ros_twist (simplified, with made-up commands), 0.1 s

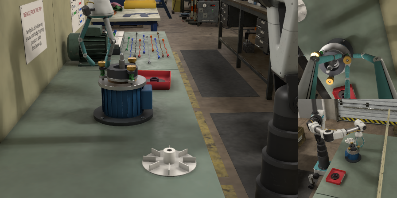R 563 -169 182, 0 0 -100, 61 -79 0, 43, tips 0 -28 199, 24 14 200, -24 14 200. Base. Camera 428 1027 466, -1 -95 -32, -100 1 -1

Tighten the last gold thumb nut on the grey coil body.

twist: {linear: {x: 0.000, y: 0.003, z: 0.000}, angular: {x: -0.03, y: -0.03, z: 2.27}}
gripper: {position: 0.044}
thumb: {thumb_x: 0.000, thumb_y: 0.000, thumb_z: 0.000}
index: {index_x: 0.000, index_y: 0.000, index_z: 0.000}
middle: {middle_x: 0.000, middle_y: 0.000, middle_z: 0.000}
cmd_vel: {linear: {x: 0.000, y: 0.000}, angular: {z: 0.00}}
